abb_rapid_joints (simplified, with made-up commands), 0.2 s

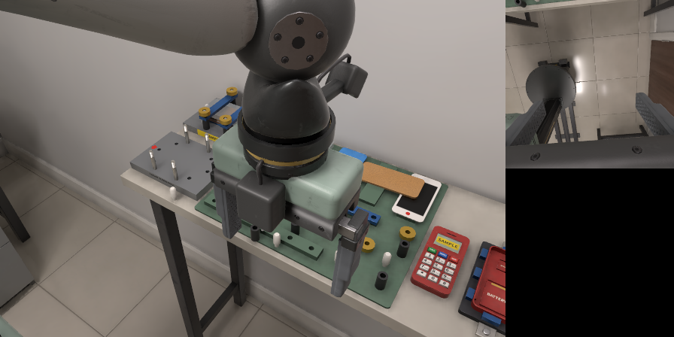R joints 63 8 12 100 -2 72 -51, 312 -352 1118, 0 0 -100, 0 -100 0, 110. Torso joints 499. Base. Camera 98 -479 1439, 60 45 -66, 57 -82 -4
MoveAbsJ [62.8,8.4,11.7,100.2,-1.9,71.7,-50.6], v10, fine, tool0;
g_MoveTo 110.0;
Set_torso [498.9];
Set_base [0.0,0.0,0.0];

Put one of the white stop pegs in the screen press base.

MoveAbsJ [59.6,14.3,12.6,97.4,-3.3,68.8,-46.2], v300, fine, tool0;
g_MoveTo 70.0;
Set_base [-0.2,0.0,0.0];
